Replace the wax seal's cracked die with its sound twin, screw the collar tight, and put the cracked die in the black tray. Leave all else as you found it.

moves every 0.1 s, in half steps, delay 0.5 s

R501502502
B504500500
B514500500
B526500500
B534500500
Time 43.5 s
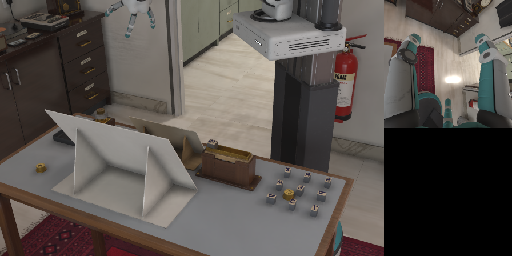C529 R442617689468562572594510534158t500410647i585472647m553573647r447573647l415472647e536513663

B537500500
B533500501
B523500501
hold
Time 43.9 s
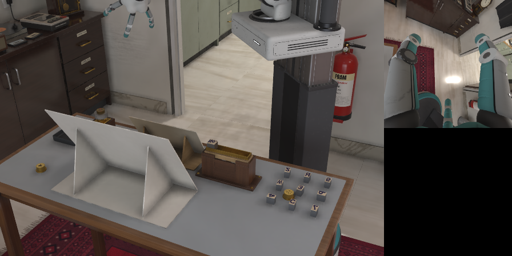C529 R439617688467562572593510534158t500410647i585472647m553573647r447573647l415472647e534513662

hold
hold
hold
hold
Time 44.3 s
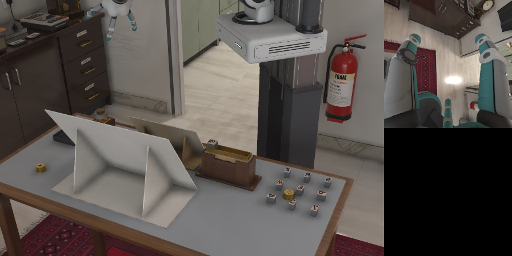C529 R423618683468562572594509534158t500410647i585472647m553573647r447573647l415472647e520513658

hold
hold
hold
R503512495489514512500t500502500i498501500m499499500r501499500l502501500
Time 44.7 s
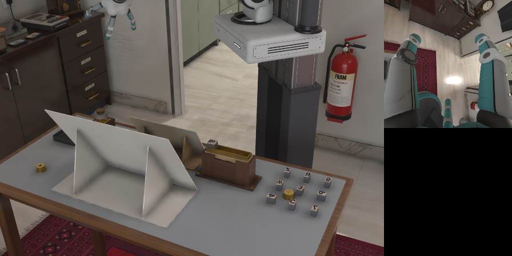C529 R424617683467562572593510534158t500410647i585472647m553573647r447573647l415472647e519512657

R501524486478528523500t500505500i495502500m497496500r503496500l505502500
R499534479470542532500t500508500i492502500m495493500r505493500l508502500
R500538473464552538500t500510500i491503500m494492500r506492500l509503500
R501542469463560540500t500510500i491503500m494492500r506492500l509503500
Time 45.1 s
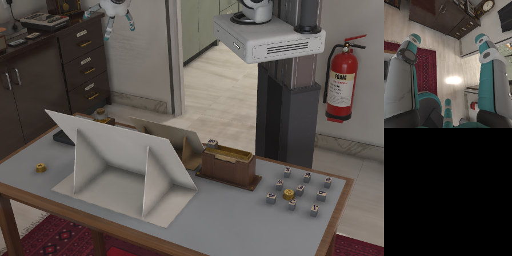C529 R423617683468562572593509534158t500410647i585472647m553573647r447573647l415472647e518513657

R504542468463562540500t500507500i491503500m494492500r506492500l509503500
R502542466464562538500t500505500i490503500m494492500r506492500l510503500
R503540464466564539500t500505500i490503500m494491500r506491500l510503500
R501540463468566537500t500506500i490503500m494491500r506491500l510503500
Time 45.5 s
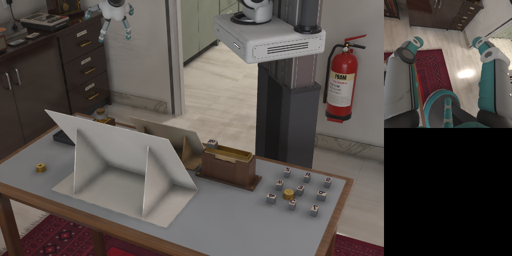C529 R423623679472568568595531508149t500417647i578474647m548567647r452567647l422474647e515514656

R499540463469568536500t500507500i490504500m494491500r506491500l510504500
R499538461469570534500t500508500i490504500m493491500r507491500l510504500
R499536461470570532500t500508500i496501500m497497500r503497500l504501500
R497536460470570530500t500509500i496501500m497496500r503496500l504501500
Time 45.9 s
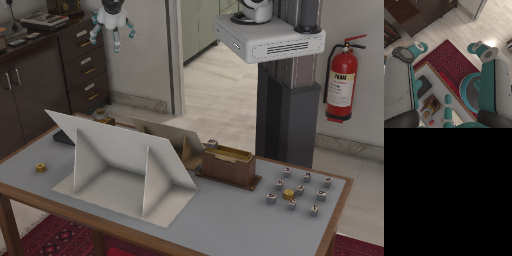C529 R424632671480578559573552457126t500427647i566478647m541557647r459557647l434478647e510516655

R498536458472572528500t500509500i496501500l504501500
R498534458473574524500t500500499i494502499m497495499r503495499l506502499
R498532458476574523500t500509498i481506496m489485496r511485496l519506496
R496532458476576523500t500503500i499500500m500499500r500499500l501500500
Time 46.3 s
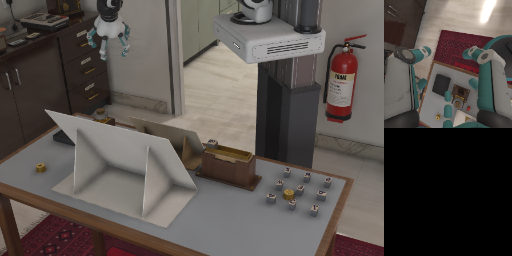C529 R423640662487586550526552418102t500436647i555483647m533546647r467546647l445483647e505519652

R496532456476576521500m503504501r497504501
R495530455477578519500
R495530455477578517500i504499500l496499500
R493528455480578516500
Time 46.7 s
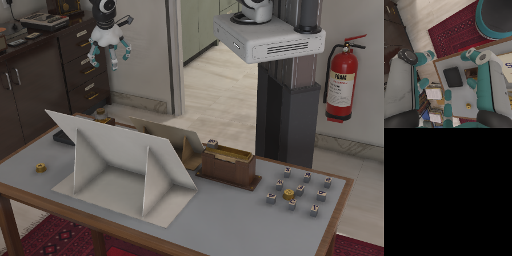C529 R423647652492592538468534411091t500443647i549484646m530542646r470542646l451484646e501522651

R493526455481578512500i501500500
R491526454481580510500
R492526457481580510500
R490524456482578508500
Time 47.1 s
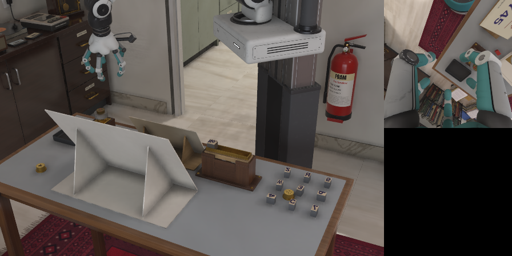C529 R421654642496597526420513441089t500447647i549484647m531542647r469542647l451484647e496526649

R492522459482576506500
R490518465485566502500
R494514474487550501500
R497508487492528500500
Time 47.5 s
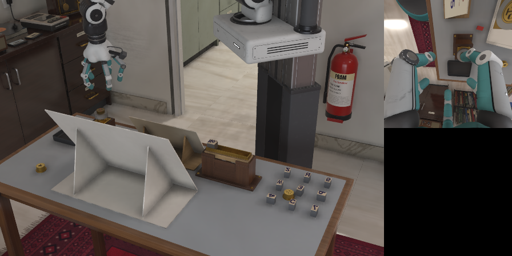C529 R419660631500599514400500495090t500447647i550484647m531543647r469543647l450484646e492530647

hold
R501500502
R501500502
hold
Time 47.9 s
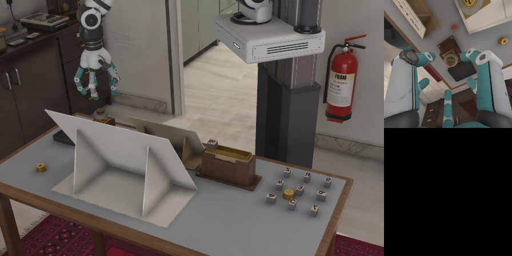C529 R417664622500600503411499546090t500447647i550484647m531543647r469543647l450484646e489534645

hold
hold
hold
R503502505
hold
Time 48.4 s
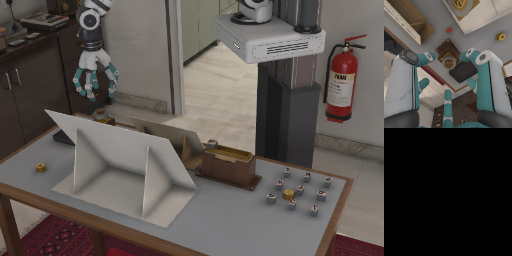C529 R417664621501600500415500553090t500447647i550484647m531543647r469543647l450484646e488534645

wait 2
R498518508500514502500t500504500i497501500m498497500r502497500l503501500
R495536513500526502500t500507500i493502500m496494500r504494500l507502500
R494554517500530500500t500510500i490503500m494492500r506492500l509503500
R492564515500528500500t500511500i489503500m493491500r507491500l511503500
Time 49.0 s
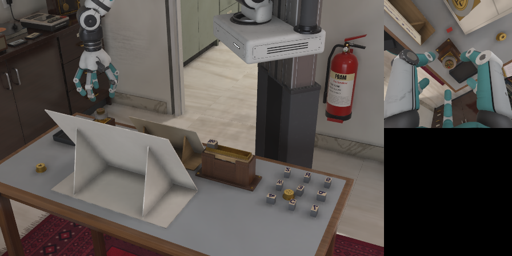C529 R417665621501600500415500553090t500447647i550484647m531543647r469543647l450484646e488534645

R496570509500518502500t500511500i489504500m493491500r507491500l511504500
R499564504500506502500t500511500i489504500m493491500r507491500l511504500
R503550503t500511500i489504500m493490500r507490500l511504500
R501536502t500506500i495502500m497495500r503495500l507502500
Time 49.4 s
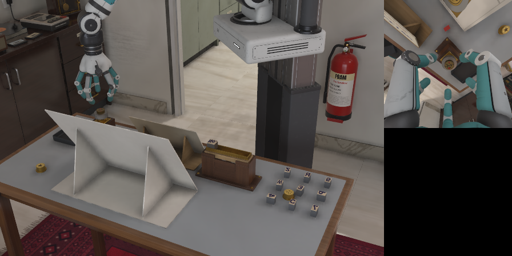C529 R416669623500600500422500563081t500452647i546485647m529539647r471539647l454485646e486536645

R501520502t500505500i499500500m497495500r503495500l505501500
Rt500506498i492502497m496494497r504494497l506502498
Rt500515493i479506490m488484491r512484491l518506491
Rt500523488i469510483m482476483r517477484l527509484
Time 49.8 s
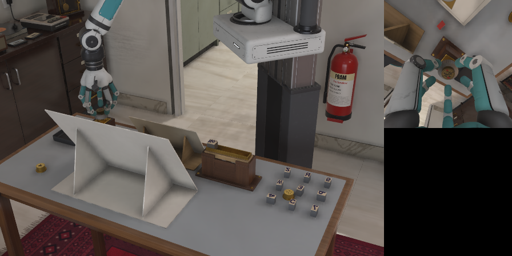C529 R415683624500600500429500571053t500466647i533489647m521529647r479529647l467489647e480544644

Rt500521489i472509485m484478485r515480486l524508486
Rt500519490i473508486m485479486r514481487l523507487
Rl522507488
hold
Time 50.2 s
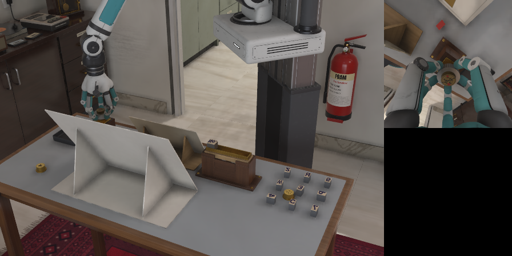C529 R415687624500600500429500571042t500470647i531490647m517524647r483523646l473491646e478547643

R501498504500492500500t500520490m485478486r514480487l523508487
R501498504500456500500i472508485
R501498504500416500500
R501498504500396500500i472506485m487476485r517481486l523510486
R501498504502392500500
R501498504502390500500
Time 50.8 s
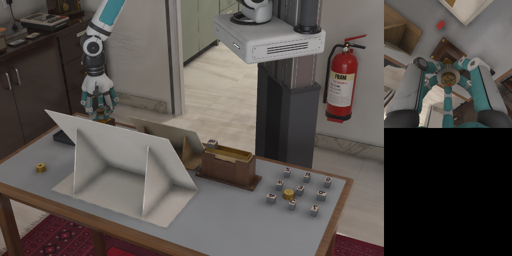C529 R415687624500600500429500570040t500471646i530491646m516523646r484522645l474491645e478547643

R503498503500390500500
R503498505500392500500
R503498505500392500500
R503498505500392500500
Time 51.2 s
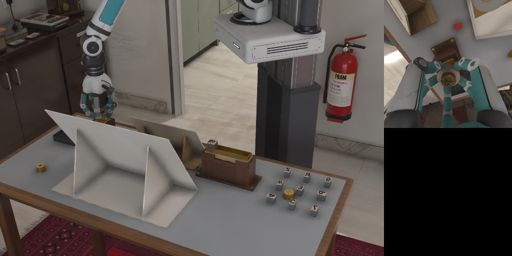C529 R415687624500600500402500519040t500471646i529492646m516524646r484521646l474491645e478547644

R503500505500392500500
R505500505502392500500i472506485m487476485r515479486l523509487
R505498505502392500500
R505500505502392499500
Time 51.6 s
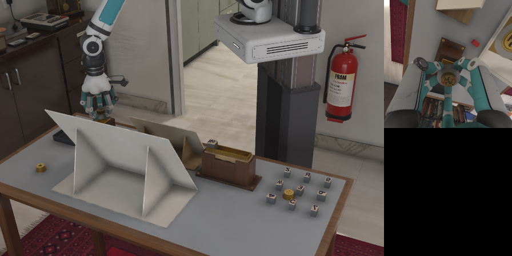C529 R415687624499600499418499443040t500472646i529491646m516524646r484522646l474492645e478547644

R505500505502392499500
R504500507500392500500
R504500507500392500500
R504500507502392500500
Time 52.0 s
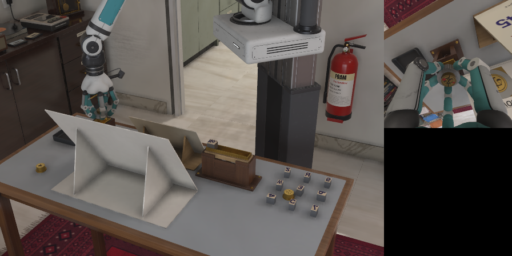C529 R415687624499600499483499401040t500472646i529491646m516524646r484522646l474492645e478547644

R502500507502392499500t500515493i479505490m490481490r511484491l518506491
R502500507502392499500t500505498i493502497m497493497r504494497l506502497
R502500507500398500500t500499500i501500500m501500500r501500500l500501500
R502500507500436500500m501500500r501501500l500501500
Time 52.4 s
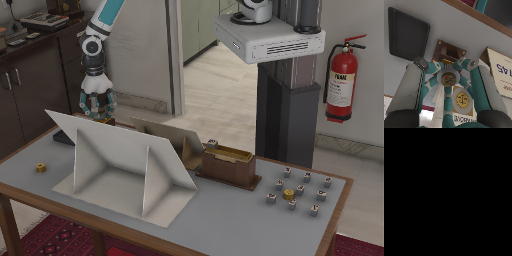C529 R415687624500600499558499419040t500472646i529491646m516524646r484522646l474492645e478547644

R502500507502476500500m501500500r501501500l500501500
Rt500500499i501499500m501501500r501500499l501501499
Rt500497500i503498500m502502500r500501499l500500499
Rt500495500i504498500m503504500r499504499l498499499
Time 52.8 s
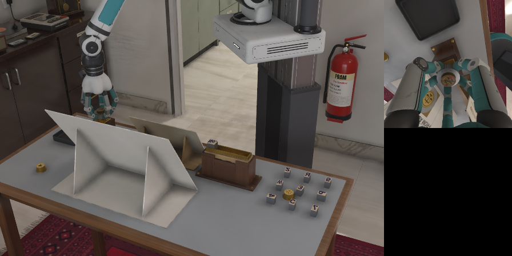C529 R415687624500600500599500484042t500471646i529491646m516524646r482522646l472491646e478547643

Rt500495500m503503500r498505500l497499500
R501500502500512500500t500497500l497499500
R500500502500552500500
R500500502498588500500m501501500r499500500l499500500
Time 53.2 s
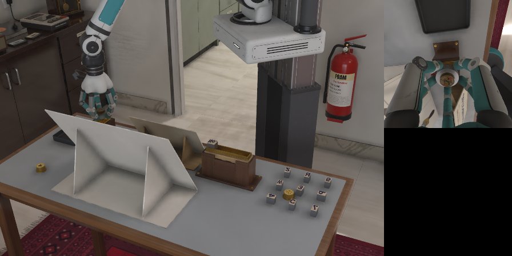C529 R415687624500600500600500503045t500469646i530491646m517525646r481525646l469490646e478547643

R501500502498604500500
R501500502500606500500
R502502500500606500500
R502502500500606500500
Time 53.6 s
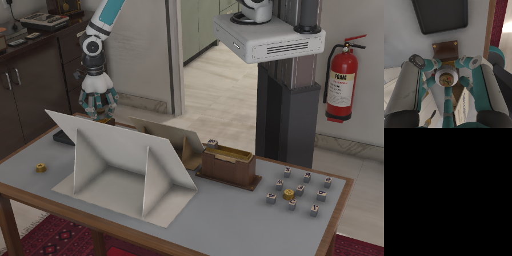C529 R415687624500600501600500495055t500464646i534489646m520528646r479529646l466489646e478547643

R501500502500606500500
R501500502500604500500
R501500502500604500500
R500500502500606500500
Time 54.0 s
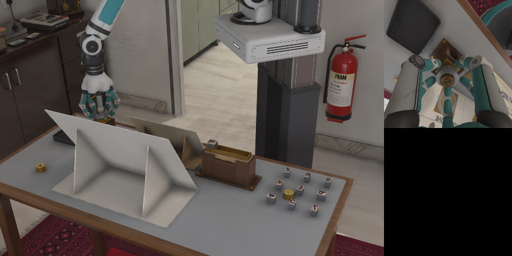C529 R415686624500600500569499427056t500464646i534489646m521529646r479529646l465489646e478547644

R500500500500606500500
R502502500500606500500
R501502502500606500500
R501500502500606500500
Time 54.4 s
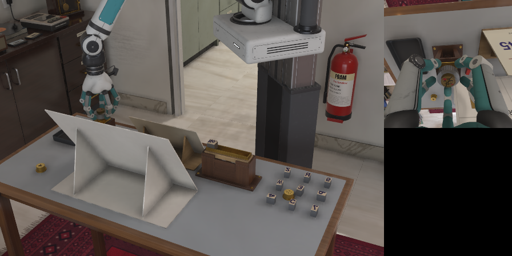C529 R415686624500600499498499400056t500464646i534489646m521529646r479529646l465489646e478547644

R501500502500606500500
R502500500500606500500
R502500500500604500500
R501500502500604502500
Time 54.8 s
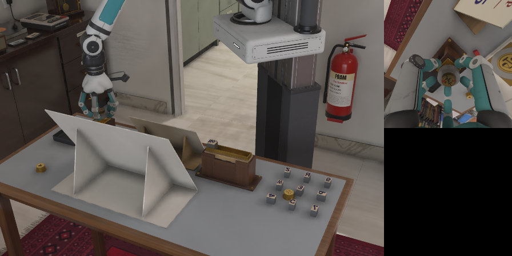C529 R415686624500600500427500431056t500464646i534489646m521529646r479529646l465489646e478547643

R501502502500606502500
R501502502498606500500
R500500502498606500500
R500500502500606500500
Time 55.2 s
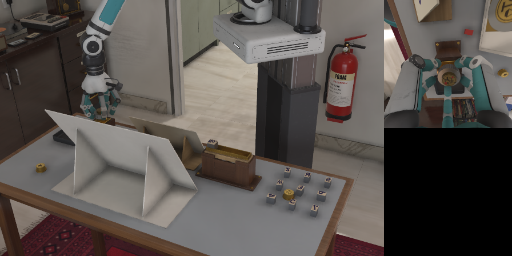C529 R415686624500600500400500503056t500464646i534489646m521529646r479529646l465489646e478547643

R502500500500606500500
R502500500500606500500
R501500502500606500500
R501502502500604500500
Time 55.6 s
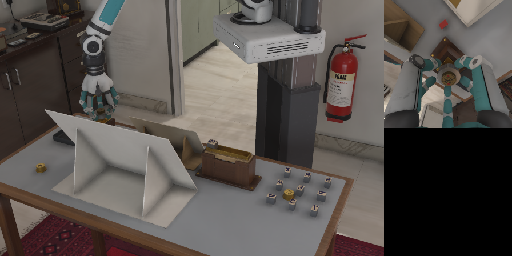C529 R415686624500600500431500573056t500464646i534489646m521529646r479529646l465489646e478547643

R501502502500604500500t500501500i499500500m500499500
R502500500500606500500t500504500i496501500m498496500r502497500l504501500
R502500500500604500500t500504500r505494500l507502500
R501500502500570500500t500504500i496501500m497496500r503497500l506502500
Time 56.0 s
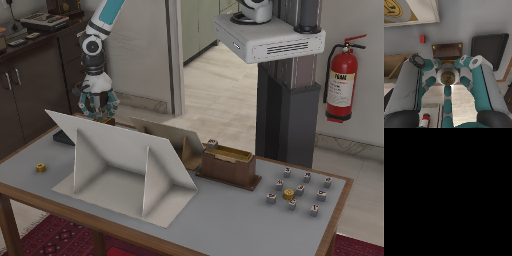C529 R415686624500600500503500600056t500464646i534489646m521529646r479529646l465489646e478547643

R501502502502528500500t500504500i496501500m497496500r503497500
Rt500502500i496501500m497496500r502497500l499499500
R501502502500500500500t500502499i497501499m498498499r501498499l504500499
Rt500512495i483506492m490487492r509487493l518505492
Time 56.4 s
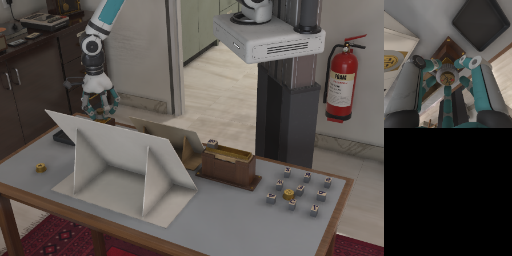C529 R415686624501600500573499569052t500466646i532490646m520527646r479528646l467490646e478547643

R501502502500496500500t500522489i472509483m483477483r517477484l531510483
R501500502500464500500t500525486i467511478m480473479r520473479l535511477
R501500502500424500500i468511479l534510478
R501498502500400500500m482473480r519474480
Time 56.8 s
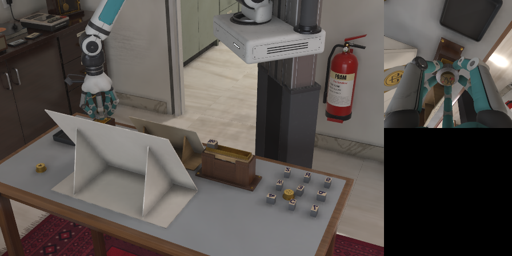C529 R415686624501600501586499551044t500469647i529490647m517524647r483524646l469491647e478547643

R503498503500394500500i468510480l534509479
R503498503500394500500
R503498503500394500500
R503498503500394500500
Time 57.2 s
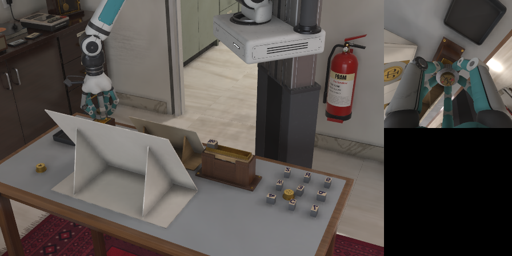C529 R415686624501600501575499566039t500471645i527491645m516522645r484522645l472492646e478547643

R503498503500394500500
R503500503500394500500
R503500505500394498500
R503498505500394498500
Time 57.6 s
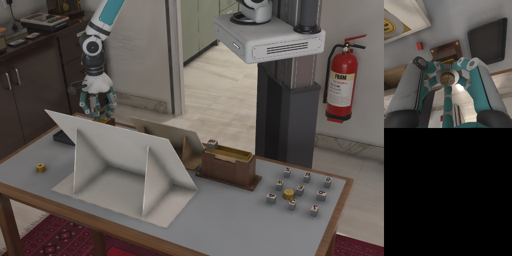C529 R415686624500600501507499600039t500471645i527491645m516522645r484522645l472492646e478547643

R503500505500394500500
R503500503500394500500
R503498503500394498500
R503498505500394498500
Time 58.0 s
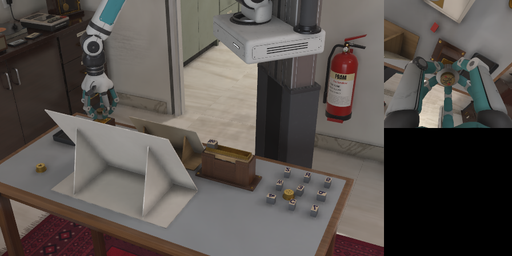C529 R415686624499600500435499576039t500471645i527491645m516522645r484522645l472492646e478547643

R503498505500394500500
R503498505500394500500
R503498505500396500500
R503500505500396500500
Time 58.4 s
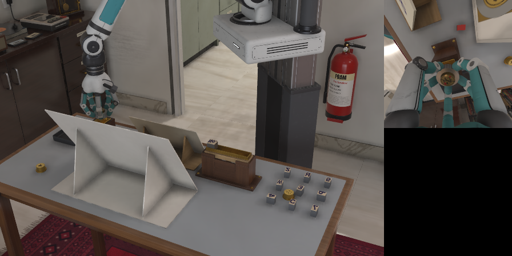C529 R415686624499600500400499507039t500471645i527491645m516522645r484522645l472492646e478547643

R503498505502394500500
R503498505502394500500
R503500505500394498500l534507479
R501498504500394498500
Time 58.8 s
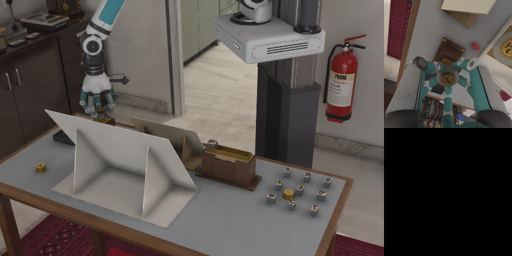C529 R415686624500600499425499434039t500471645i527491645m516522645r484522645l472492646e478547644

R501498504502394500500
R501498504500394500500
R501498504500394500500
R501498504500394500500
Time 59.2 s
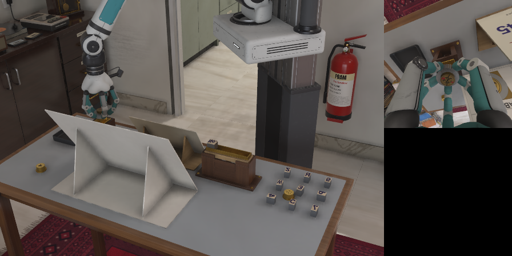C529 R415686624500600499493499400039t500471645i527491645m516522645r484522645l472492646e478547643

R501498504500394500500t500512495i483506492m491485492r510485492l519504491
R501498504500394500500t500501500i499500500m500499500r501500500l501500500
R501498504500414500500t500499500i501500500m500501500r500501500l499500500
R501500504500454500500
